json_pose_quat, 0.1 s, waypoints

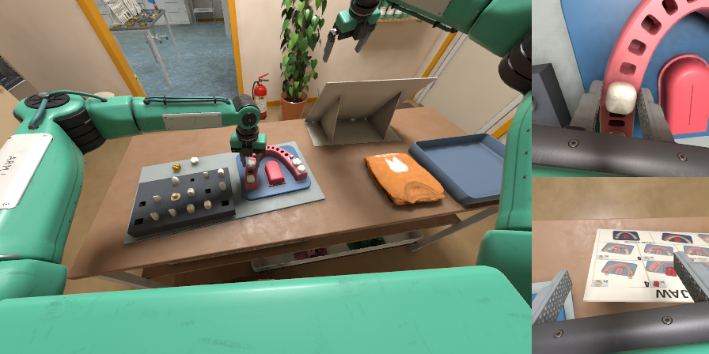R 821 -308 341, 42 -4 -91, 23 -96 15, 110. L 576 22 73, 0 -1 -100, -13 -99 1, 38. Base. Camera 132 -6 549, 62 -4 -78, -6 -100 0
{"right": {"position": [0.821, -0.308, 0.341], "rotation": [0.049, 0.968, 0.128, 0.212], "gripper": 0.110}, "left": {"position": [0.576, 0.022, 0.073], "rotation": [0.004, 0.998, -0.066, 0.001], "gripper": 0.038}, "base": [0.000, 0.000, 0.000]}

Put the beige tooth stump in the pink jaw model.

{"right": {"rotation": [0.050, 0.968, 0.129, 0.210]}, "left": {"position": [0.571, 0.032, 0.101], "rotation": [0.005, 0.998, -0.066, 0.003]}}
